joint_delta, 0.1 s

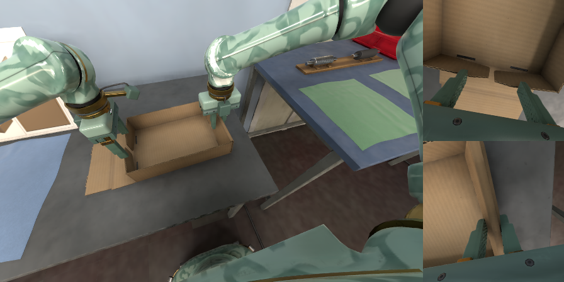R joints 135 29 -124 104 130 -76 83, 541 -139 42, 0 2 -100, 4 -100 -2, 21. L joints 103 37 -78 107 131 -124 25, 529 151 72, 0 0 -100, -100 -3 0, 78. Torso joints 140. Base. Head -17 54. Camera 233 -21 399, 56 -17 -81, -29 -96 0

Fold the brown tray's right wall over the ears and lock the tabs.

R495510504499500504489492 L492500499498493503497502 B500500500
